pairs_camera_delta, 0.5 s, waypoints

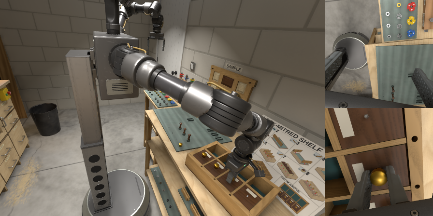R 308 314 663, -8 88 47, -82 20 -53, 24. L -54 -493 1235, -9 88 47, 99 5 9, 110. Base. Camera 1519, 8 -88 -47

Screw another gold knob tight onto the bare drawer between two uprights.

R: position x=+0 y=+0 z=+0 rotation rx=-5.6 ry=+58.6 rz=+31.1 grip=-3 | L: position x=+0 y=+0 z=+0 | base forward=+0 left=+0 turn_left=+0.0
